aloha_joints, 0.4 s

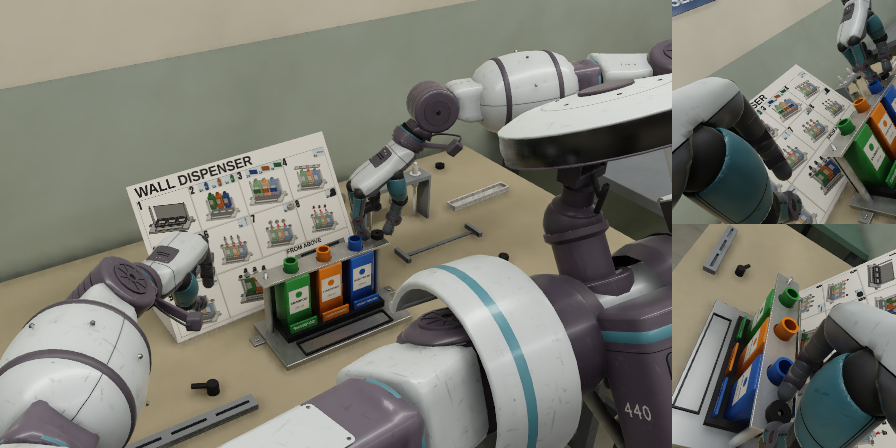R joints 140 41 -101 115 108 -49 -13, 627 22 959, 0 -1 -100, 13 99 -1, 13, tips 22 35 152, 23 79 154, 9 56 79. L joints 101 115 -69 135 140 -22 -49, 515 388 1014, 40 -30 -87, -68 54 -50, 4, tips 21 -41 153, 24 -76 155, 8 -54 93. Torso joints 316. Base. Camera -383 575 1671, 77 -36 -52, -43 -90 -2
[1.754, 2.011, -1.205, 2.355, 2.449, -0.387, -0.853, 0.04, 0.021, -0.041, 0.153, 0.024, -0.076, 0.155, 0.008, -0.054, 0.093, 2.438, 0.719, -1.757, 2.005, 1.882, -0.858, -0.233, 0.11, 0.022, 0.035, 0.152, 0.023, 0.079, 0.154, 0.009, 0.056, 0.079, 0.316, 0.000, 0.000, 0.000]

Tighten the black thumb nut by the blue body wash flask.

[1.756, 2.012, -1.209, 2.356, 2.450, -0.386, -0.856, 0.04, 0.021, -0.041, 0.153, 0.023, -0.076, 0.155, 0.008, -0.054, 0.093, 2.314, 0.653, -1.623, 1.850, 2.143, -1.106, -0.806, 0.00, 0.020, 0.039, 0.151, 0.024, 0.079, 0.154, 0.009, 0.056, 0.079, 0.317, 0.000, 0.000, 0.000]
